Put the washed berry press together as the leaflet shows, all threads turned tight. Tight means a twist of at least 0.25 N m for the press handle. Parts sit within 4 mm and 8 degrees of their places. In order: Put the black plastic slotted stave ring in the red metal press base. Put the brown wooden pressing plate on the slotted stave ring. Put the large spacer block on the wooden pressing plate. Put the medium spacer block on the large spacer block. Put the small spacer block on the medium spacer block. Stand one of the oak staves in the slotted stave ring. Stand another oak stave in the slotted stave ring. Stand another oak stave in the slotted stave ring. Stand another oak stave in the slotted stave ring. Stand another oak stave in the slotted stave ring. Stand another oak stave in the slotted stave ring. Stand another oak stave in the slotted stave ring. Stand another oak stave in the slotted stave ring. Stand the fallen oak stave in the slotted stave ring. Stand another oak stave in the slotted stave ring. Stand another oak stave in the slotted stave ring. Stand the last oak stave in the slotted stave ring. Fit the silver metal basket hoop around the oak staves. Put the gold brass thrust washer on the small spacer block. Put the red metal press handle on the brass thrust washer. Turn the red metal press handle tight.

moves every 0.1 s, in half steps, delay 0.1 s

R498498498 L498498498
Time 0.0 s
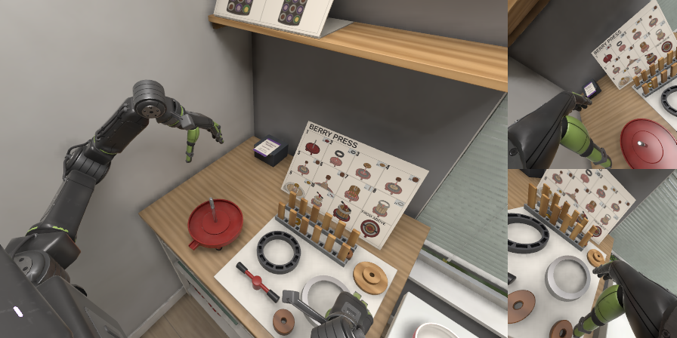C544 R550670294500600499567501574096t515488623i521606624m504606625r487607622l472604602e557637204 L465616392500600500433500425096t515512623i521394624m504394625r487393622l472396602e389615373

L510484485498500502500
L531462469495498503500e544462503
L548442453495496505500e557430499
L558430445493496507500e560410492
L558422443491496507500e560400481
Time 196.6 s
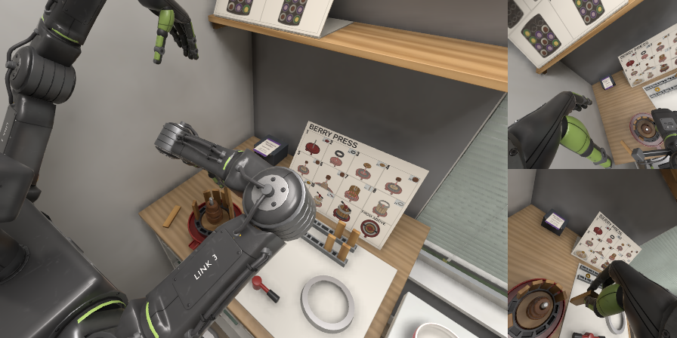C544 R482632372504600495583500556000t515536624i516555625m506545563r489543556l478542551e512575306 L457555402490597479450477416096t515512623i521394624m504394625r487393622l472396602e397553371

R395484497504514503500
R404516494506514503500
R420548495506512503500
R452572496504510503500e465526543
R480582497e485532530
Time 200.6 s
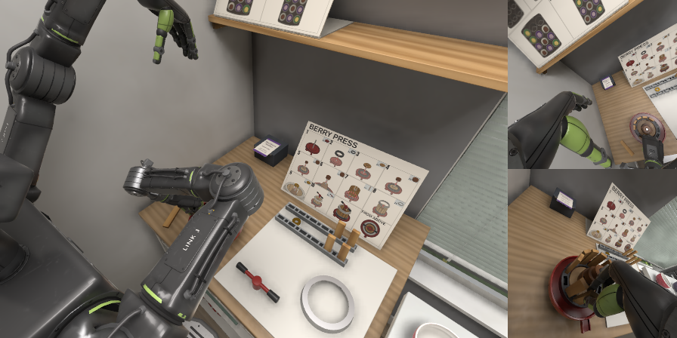C544 R453666372502600499593499538000t516536624i516555625m506545563r489543556l478542551e494596332 L457555402490597479450477416096t515512623i521394624m504394625r487393622l472396602e397553371

hold
R500498498
Rt502509497i501492497
Rt500503499i500497499
Rt500499500i500501500
Rt500497500i500503500
Rt501495500i500505500
Rt500493500i499509500m500498503r500499504l500498504
Rt499496500i499506500m500499504r500499503l500499503
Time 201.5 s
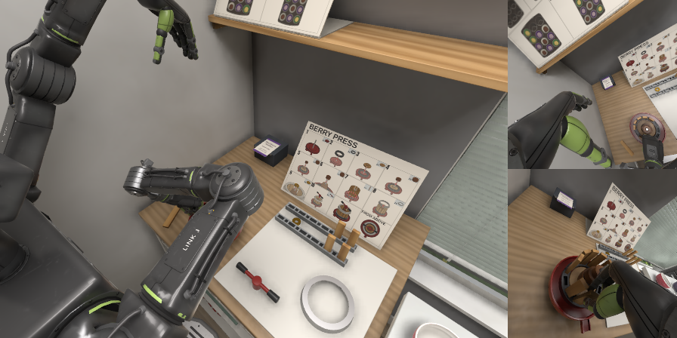C544 R453666372502600499593499538005t516532624i516559625m506545563r489543556l478542551e494596331 L457555403490597479450477416096t515512623i521394624m504394625r487393622l472396602e398553371

Rt499499500m500499507r500498506l501498506
R500490498t499496500i499505500m500500506r500499504l501499504
R500462498500498500500t500488500i500512500m500501504l500500503e501470492
R498430498498494500500i500511500m500500502r500500502l500500502e497436483
R494418499494482497500m500500502r500500502e495430479
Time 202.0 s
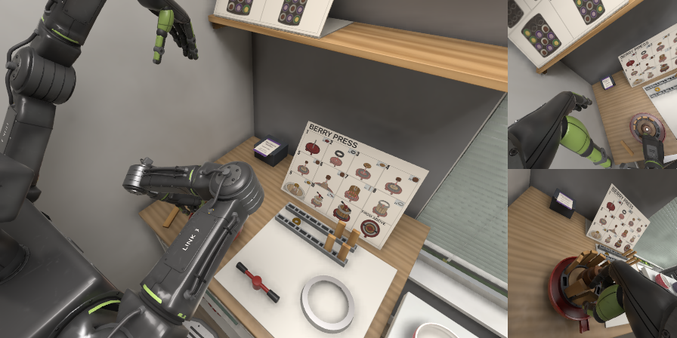C544 R453662372502600499593499538018t515524624i515570626m506544571r490541562l478539557e494593331 L457555403490597479450477416096t515512623i521394624m504394625r487393622l472396602e397553371

R490422500491470494500m500500503r500500502e499446480
R486438502491466494500m500500502r500500502l501500501
R483454503491464494500
R481468505489464492500
R479478505489464490500
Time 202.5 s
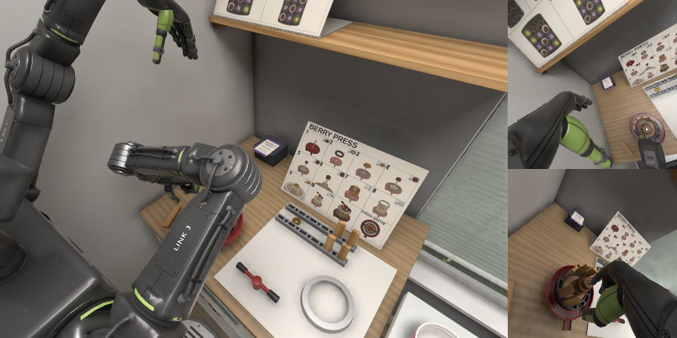C544 R450645373507599492580499560029t515516624i515577626m506543574r490540565l479539559e493580327 L457555403490597479450477416096t515512623i521394624m504394625r487393622l472396602e397553371

R477486504491464491500
R477490504493464491500
R475494502493464491500e493506507
R475498502493464491500
R475504504496464489500
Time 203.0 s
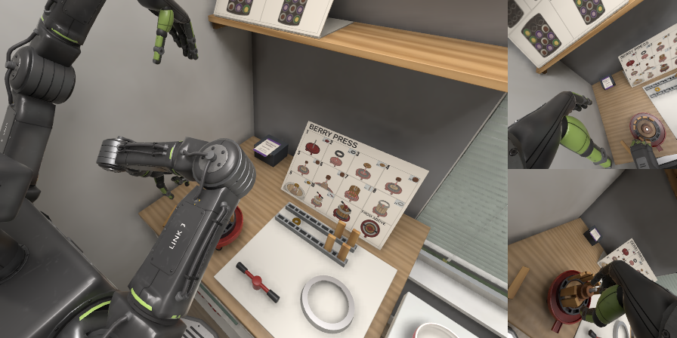C544 R445641375519597488555499583029t515516624i515577626m506543574r490540566l479539560e490578327 L457555403490597479450477416096t515512623i521394624m504394625r487393622l472396602e397553371

R475506504496464489500e494512509
R477508502496464489500e496516510
R475510502498464489500e498524512
R476512500498464488500e500532514
R478514500498464488500e498528512
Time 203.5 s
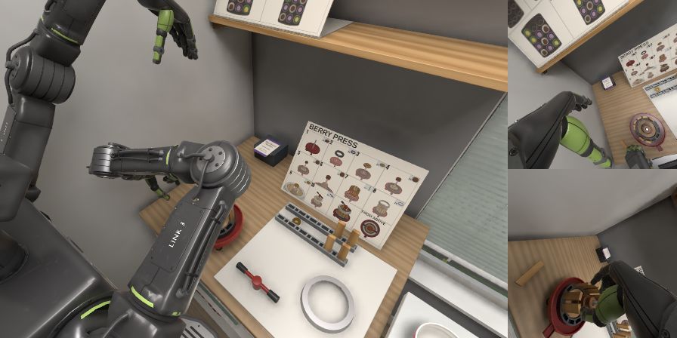C544 R439643376533594493524499597029t515516624i515577626m506543574r490540566l479539560e488582330 L457555403490597479450477416096t515512623i521394624m504394625r487393622l472396602e397553371

R477518502500464488500e500534512
R477518502500464488500e502534511
R478520500502464488500e503530509
R478520500502464488500e507540509
R478522498502464488500e506556511
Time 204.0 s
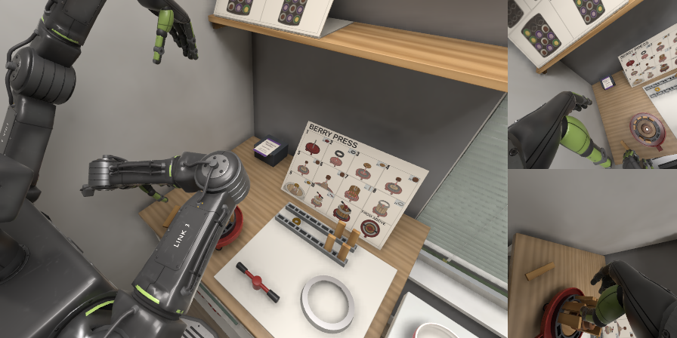C544 R433648378544590505490499599029t515516624i515577626m506543574r490540566l479539560e488590333 L457556403490597479450477417096t515512623i521394624m504394625r487393622l472396602e398553371

R480524501504464488500e509552508
R480526501506464489500e512550504
R482528499506464489500e512562502
R482530497506464489500e516570499
R482530499506464491500e515568494
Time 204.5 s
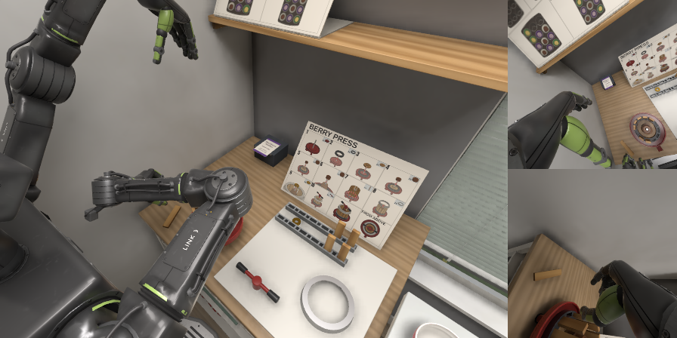C544 R428655380549584524457500590029t515516624i515577626m506543574r490540566l479539560e489605335 L457556403490597479450477416096t515512623i521394624m504394625r487393622l472396602e397553371

R484532499508464491500e518570489
R484532499509464491500e519572485
R486534498509464491500e519562481
R486538498509464491500e521540481
R488540498509464491500
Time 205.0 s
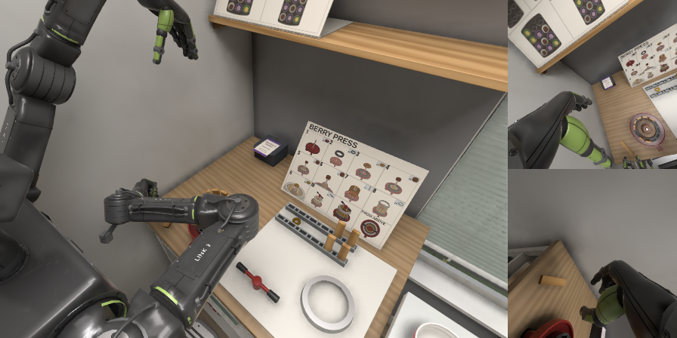C544 R423664381545577545430500571029t515516624i515577626m506543574r490540566l479539560e494623332 L457555403490597479450477416096t515512623i521394624m504394625r487393622l472396602e397553371

R488544498511464492500
R490548498511464494500
R492552499511464496500
R494558499511466496500
R498560498511468496500
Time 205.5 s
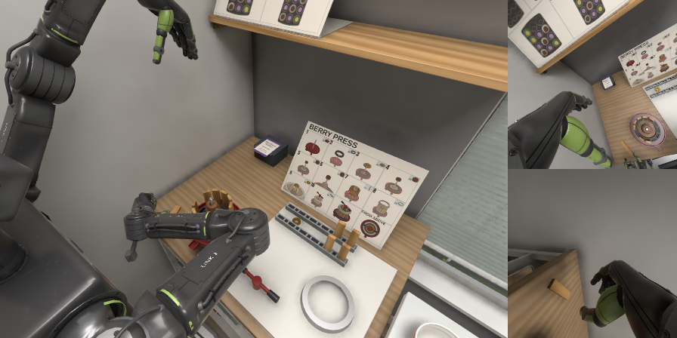C544 R419677382531569566410500544029t515516624i515577626m506543574r490541566l479539560e500629327 L457555403490597479450477416096t515512623i521394624m504394625r487393622l472396602e397553371

R499556496507478497500
R499546496504490501500e506524487
R500526498502496500500e501514494
R500508498
hold
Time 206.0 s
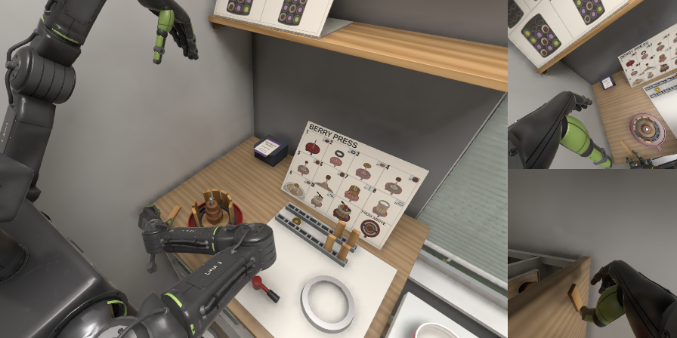C544 R419690382521564574404500528029t515516624i515577626m506543574r490541566l479539560e502636323 L457555403490597479450477416096t515512623i521394624m504394625r487393622l472396602e397553371

hold
hold
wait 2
R503510496
R505524493498498500500
R505532493
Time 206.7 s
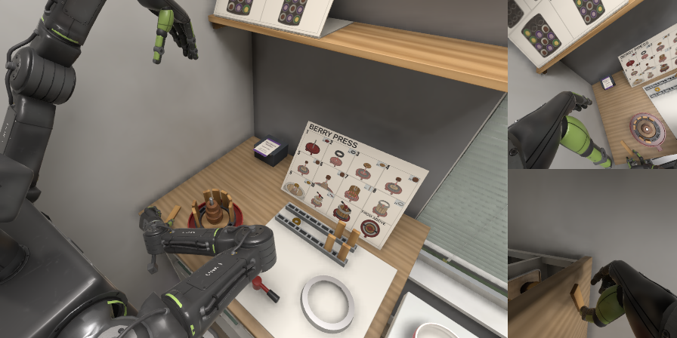C544 R419692382521564574404500527029t515516624i515577626m506543574r490541566l479539560e502637323 L457555403490597479450477416096t515512623i521394624m504394625r487393622l472396602e398553371

R503530494
R501524496
R498518498
hold
R500504498
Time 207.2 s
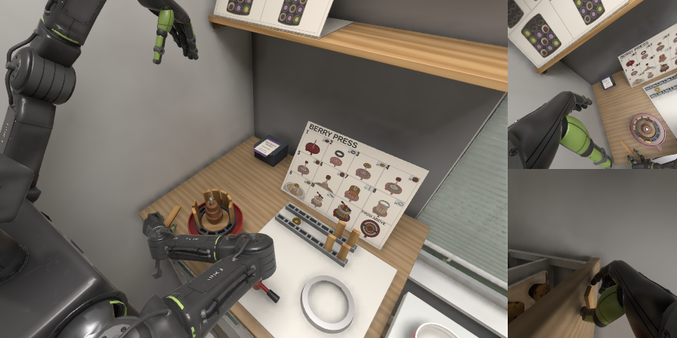C544 R420698381520564574404500527029t514516624i515577625m506543574r490541566l479539560e502642320 L457555402490597479450477416096t515512623i521394624m504394625r487393622l472396602e398553371

Rt501505500i500495500
hold
Rt501505500i500494500
Rt502504500i501493500
Rt502504500
Rt502504500i501492499
Rt502504500i501492499
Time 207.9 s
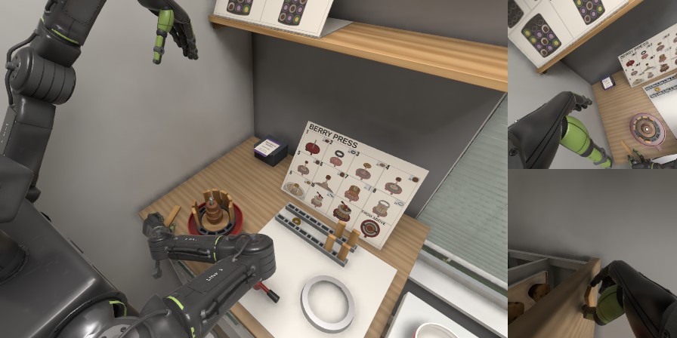C544 R420698381520564574404500526023t513520624i514573626m506543574r490541566l479539560e502642320 L457555403490597479450477416096t515512623i521394624m504394625r487393622l472396602e398553371

Rt502504500
Rt502504500i501494500
Rt502499500i501494500
Ri501494500
Rt501498500i501492499
Ri501491499
hold
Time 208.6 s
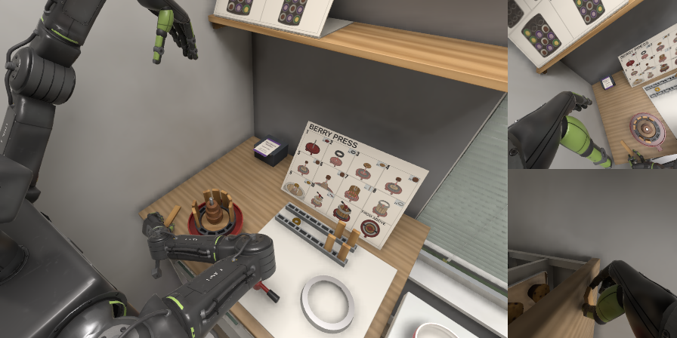C544 R419698381520564574404500526018t514522624i515566626m506543574r490541566l479539560e502642320 L457555403490597479450477416096t515512623i521394624m504394625r487393622l472396602e398553371

Ri501492499
Ri501491499
Ri501491499
Ri501490499
Ri501490499
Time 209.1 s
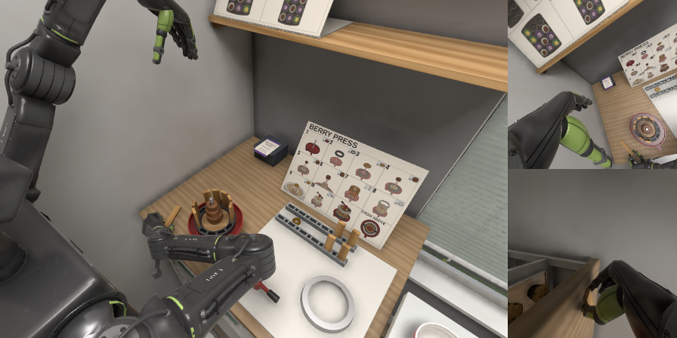C544 R419698381520564574403499526016t515522624i515561627m506543574r490541566l479539560e502642320 L457555403490597479450477416096t515512623i521394624m504394625r487393622l472396602e398553371

Rt500504500i501491498
Rt501510499i502487496m500500498r500500499l500500499
Rt501514498i503484494m500500497r500500497l501500497
Rt501513497i503483494m500500497
Rt501513497i503482494m500500497r500500497l501501497
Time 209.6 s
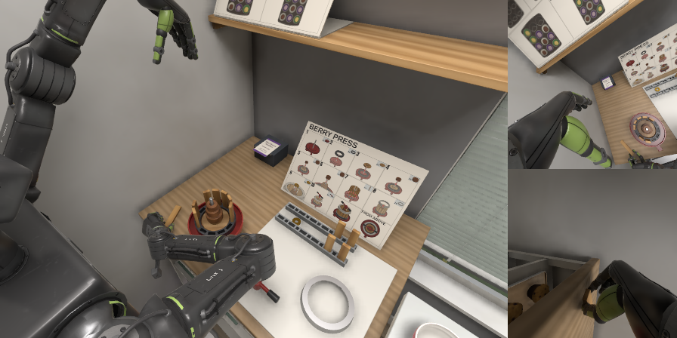C544 R419698381520564574404499526012t515524625i516558627m506543572r490541564l479539558e502642320 L457555403490597479450477416096t515512623i521394624m504394625r487393622l472396602e398553371

Rm500500497r500500497
Rm500500497l500500498
Rm500500497r500501497l500500498
R502500498
R504474499496502499500m500500497r500501497l500501498
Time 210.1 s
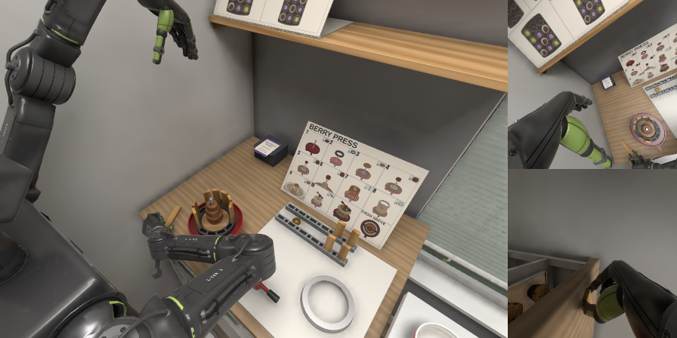C544 R419698381520564574404499526012t515524624i515558627m506544568r490541560l479540554e502642320 L457555402490597479450477416096t515512623i521394624m504394625r487393622l472396602e398553371

R502442498494506501500e505448519
R499428504487514504500t501513498i503485495m500500497r500501498l500501498e495436530
R494436509481522507500t501509498i502489496m500501498
R494448511476526508500t501508499i501491497m500501500r500501500
R494454513474526510500m500500502r500500501l501500501
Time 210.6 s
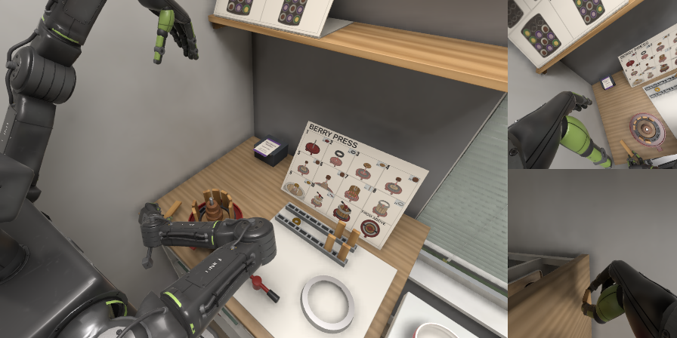C544 R420686382525572565407499536013t515523625i517557627m506544564r490542557l478541552e502631325 L457556403490597479450477416096t515512623i521394624m504394625r487393622l472396602e397553371

R496462513476526512500r500500502l501500502
R498466514478526513500m500500502
R502468514477526515500
R502470514479526515500
R502474514479526517500
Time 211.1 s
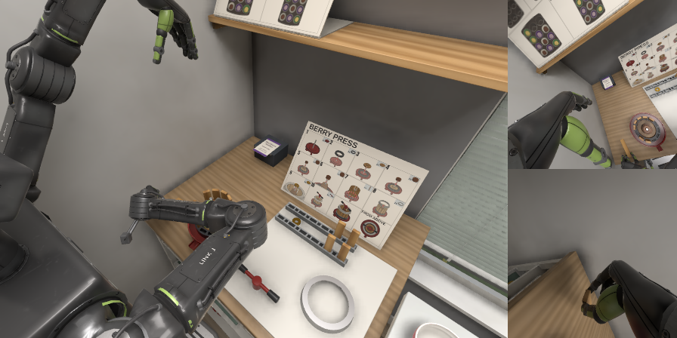C544 R419676386528587541418500557014t515522625i516557626m506544566r490542559l479541553e497623330 L457555403490597479450477416096t515512623i521394624m504394625r487393622l472396602e397553371

R502476514481526517500e495488505
R504476513481526517500
R504478513483526519500
R506482511484526522500
R507484509484526522500
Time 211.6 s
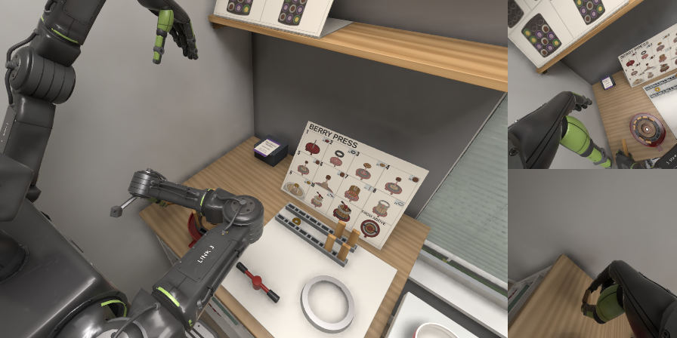C544 R420671389520596517435500576014t515522625i516557626m506544566r490542559l479541553e496621331 L457555403490597479450477416096t515512623i521394624m504394625r487393622l472396602e397553371

R509484509484526522500
R509484509486526522500
R509486508488526522500
R509488508488526522500
R509490506490526525500
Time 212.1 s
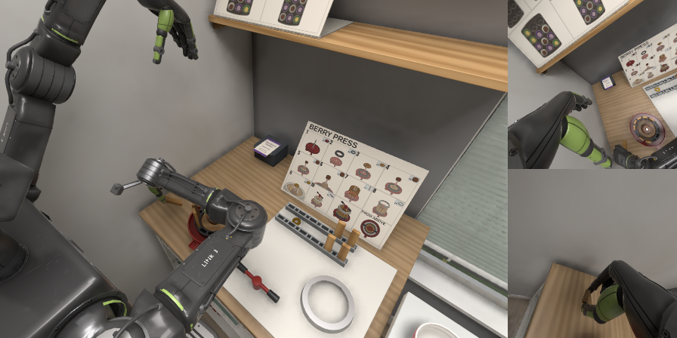C544 R421667391501600501455500589014t515522625i516557626m506544566r490542559l479541553e497624330 L457555403490597479450477416096t515512623i521394624m504394625r487393622l472396602e397553371

R509492506490526525500
R509494506492526525500
R510496504494526525500
R510496502496526526500
R510498502496526526500
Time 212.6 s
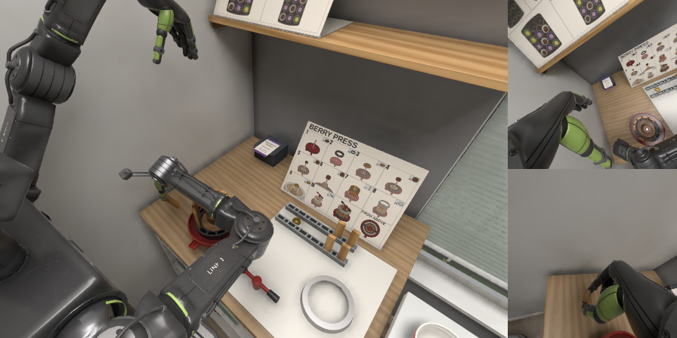C544 R422666393480598495476500597014t515522625i516557626m506544566r490542559l479541553e500631327 L457555403490597479450477416096t515512623i521394624m504394625r487393622l472396602e397553371

R510500502497526528500e516528476
R510504500499526528500
R510506500500526526500
R509510497500526526500
R507516497502526527500
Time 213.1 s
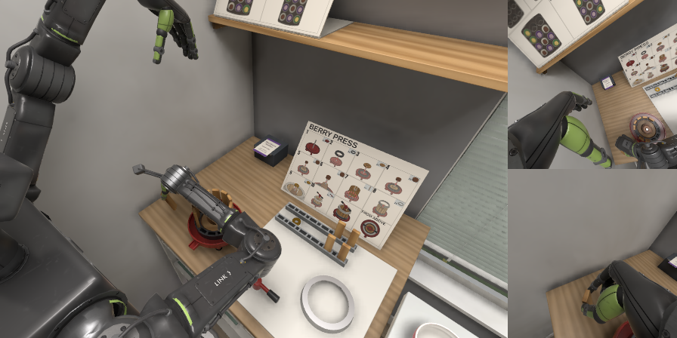C544 R424666394453588502503500600014t515522625i516557626m506544566r490542559l479541553e504639320 L457555403490597479450477416096t515512623i521394624m504394625r487393622l472396602e397553371

R507522497504524525500
R505530497505520521500
R503532496504514515500
R501522496501508506500
hold
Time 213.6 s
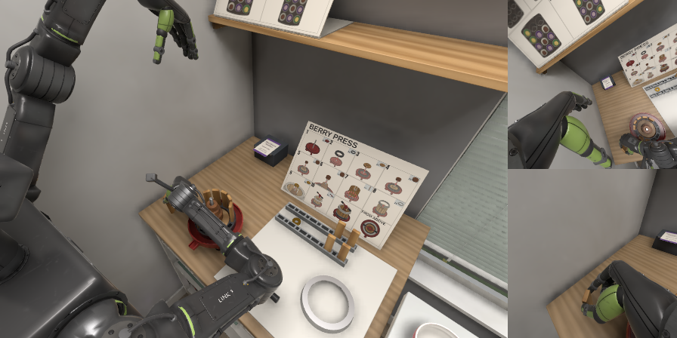C544 R426673394438577515523500597014t515522625i516557626m506544566r490542559l479541553e504653311 L457555403490597479450477416096t515512623i521394624m504394625r487393622l472396602e397553371

hold
hold
hold
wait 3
R498504500496500501500
R498512500492500501500
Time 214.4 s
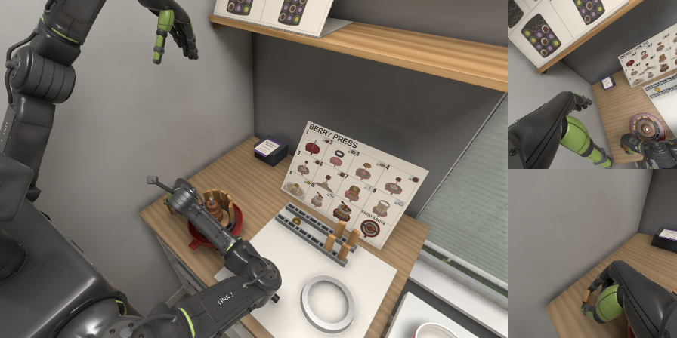C544 R426674394437577515524500597014t515522625i516557626m506544566r490542559l479541553e503654310 L457555403490597479450477416096t515512623i521394624m504394625r487393622l472396602e397553371

R498516498492500501500
R500512498492500501500
R500510498
R500508498
R498508498
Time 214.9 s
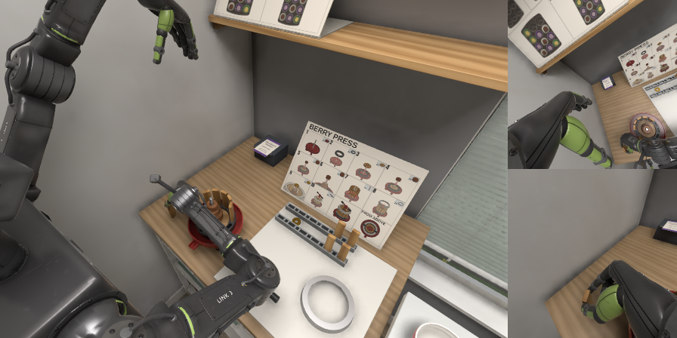C544 R425678394437577510524507597014t515522625i516557626m506544566r490542559l479541553e503654311 L457555403490597479450477416096t515512623i521394624m504394625r487393622l472396602e397553371

R498508498t501510498r500499501l500499501
R498508498t501512498r500499500l500499500
R500504498t500510498m500500499r500500499l500500499
Rl500500499
Rt500512498
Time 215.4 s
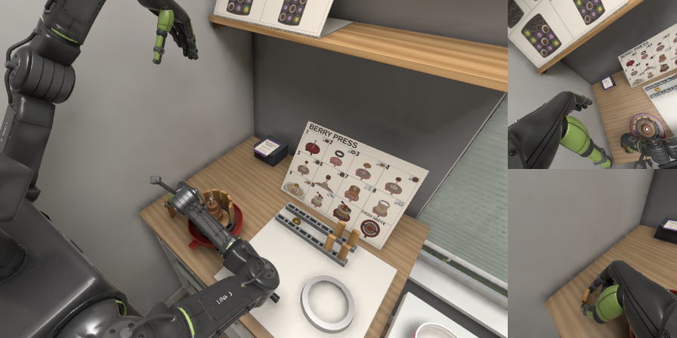C544 R425679395437577510524507597013t516522625i516556626m506544566r490541559l478540553e502654311 L457555403490597479450477416096t515512623i521394624m504394625r487393622l472396602e397553371

Rt500513497i502490497m500500499l500501500
R498504498t500514497i502488496m500500498r500501499l500501499
Rt500516497i502486496r499501498
R498502498m500500498l500500499
R500500498t500512498i502489497m500500499r500500499
R500500498t500504499i501497499m500500501r501500500
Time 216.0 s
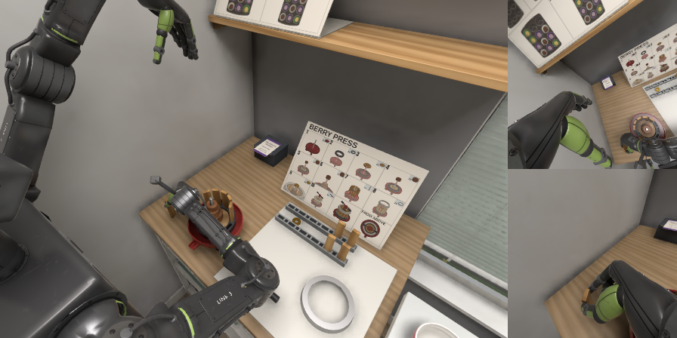C544 R425679394437577510524507597013t515523625i516556627m506545564r490543557l478541552e502654311 L457555402490597479450477416096t515512623i521394624m504394625r487393622l472396602e397553371

Rt500499500i500501500r501500501l500500501
Rt500497500i499503500r500500501
Rt500495499i499505499
Rt500485499i499523498m500498503r499500503l500500502
Rt500488500i500519499m500499504r499500504l501498505
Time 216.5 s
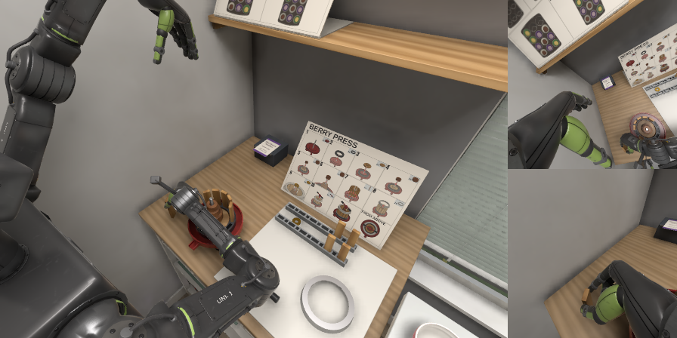C544 R425679394437577510524507597017t515520625i516559627m506545565r490543557l478541552e502654311 L457556403490597479450477416096t515512623i521394624m504394625r487393622l472396602e397553371

Rt500496500i500515499r500498505l501499503
Rt500505500i500504500m500500506r500499503
Rm500500506r500500502l500500502
R499496496r500500502
R497486491e508490503
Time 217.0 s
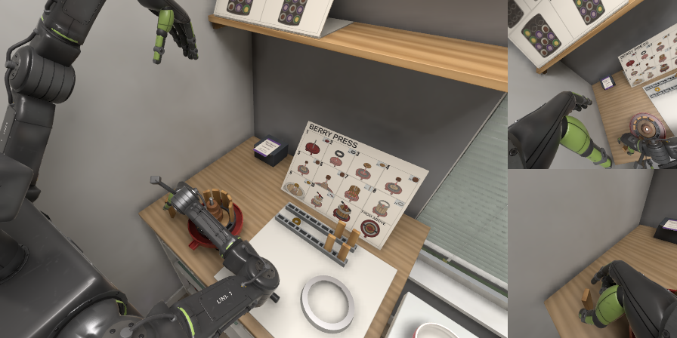C544 R425679394437577510524507597034t515512624i515580625m506543571r490541563l478540556e502654311 L457555403490597479450477416096t515512623i521394624m504394625r487393622l472396602e397553371

R498472488t500506500i500494500r500499502l501499502
R498452489500498500500t500512500i500488500
R499438496500494498500
R496450499499482494500t500504499i500495499
R496470501498472488500t500502500i500498500
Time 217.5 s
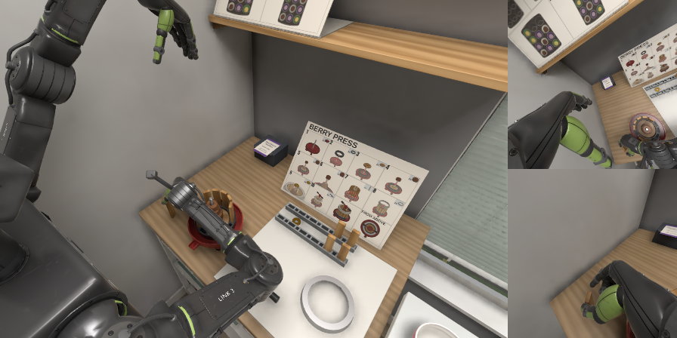C544 R425670393437577509522507597018t515524624i515570626m506543574r490540566l479539560e504650313 L457555402490597479450477416096t515512623i521394624m504394625r487393622l472396602e397553371

R495484503500466486500i500496499
R496488501503464484500t500506499i501492498m500500498r500500498l500501498
R496490501503466484500t500501500i500498500m499500500r500499500l500501500
R496488501502466486500t500504499i500497500m500500499r500500499l500500499
R496490499504466487500t500498501i499504501m500500501r500500501l500500501
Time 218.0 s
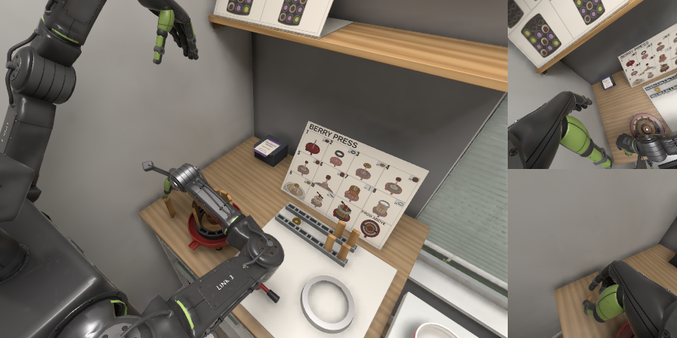C544 R425666393448585492494505600010t515528624i516563624m506543573r490540565l478540559e505639319 L457555403490597479450477416096t515512623i521394624m504394625r487393622l472396602e397553371

R494490499505466485500
R494492499507466485500r500500501
R494492499506466487500
R494492499508466487500
R494492499508466487500
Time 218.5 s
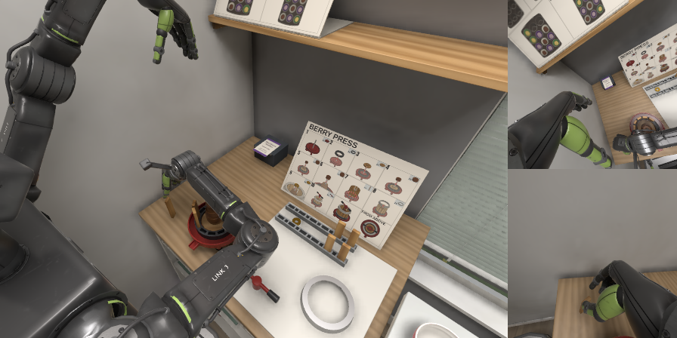C544 R424664393463591481463504593014t515526625i515566625m506543574r490540566l478540559e501633324 L457555403490597479450477416096t515512623i521394624m504394625r487393622l472396602e397553371

R494494497508466487500
R496494497510466487500
R494494497512464490500
R496494497512466490500
R494496497512466490500
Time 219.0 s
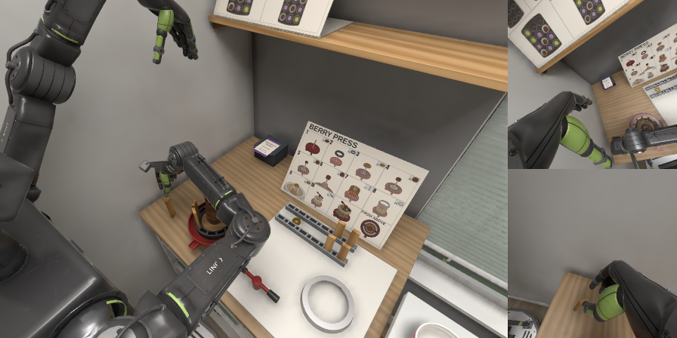C544 R423663393479596480438503578014t515526625i515567625m506543574r490540566l478540559e497630329 L457555403490597479450477416096t515512623i521394624m504394625r487393622l472396602e397553371

R496496497512466490500
R496498497513466492500e488488510
R497498495513466494500e495480507
R497498495513466494500e496468510
R497500495515466494500e499466508
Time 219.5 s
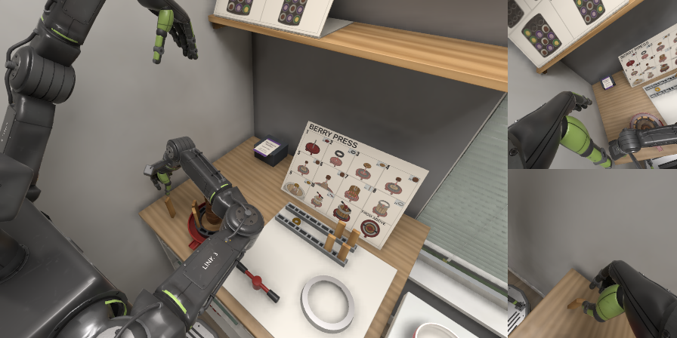C544 R423663393493599487416501555014t515526625i515567625m506543574r490540566l478540559e494627331 L457555403490597479450477416096t515512623i521394624m504394625r487393622l472396602e397553371

R497504495515466496500e499468506
R497508493515468496500e497472508
R499520496511478498500e500486502
R501528496506488499500e500502500
R501518496
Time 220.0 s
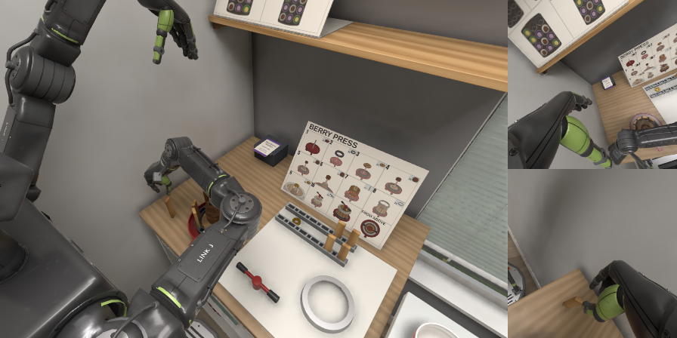C544 R422665393500600499403500526014t515526625i515567625m506543574r490540566l478540559e494619333 L457555403490597479450477416096t515512623i521394624m504394625r487393622l472396602e397553371

R501506496500498500500
hold
hold
hold
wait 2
R501512496
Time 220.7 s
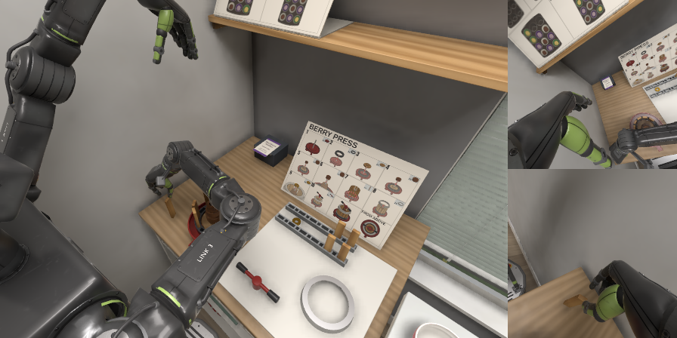C544 R422668393500600500403500523014t515526625i515567625m506543574r490540566l478540559e494620333 L457555403490597479450477416096t515512623i521394624m504394625r487393622l472396602e397553371

R503528494500498500500
R503536494500496500500
R503532496
R501528496
R501522496
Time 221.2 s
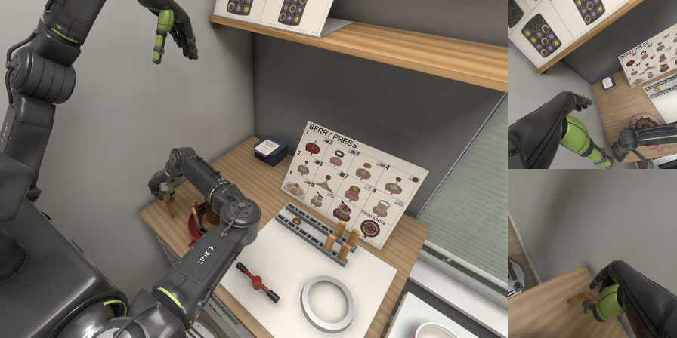C544 R423675393500600500402500521014t515526625i515567625m506543574r490540566l478540559e493625332 L457555403490597479450477416096t515512623i521394624m504394625r487393622l472396602e397553371

R498512498
hold
R500498498
Rt500507500i500496500
hold
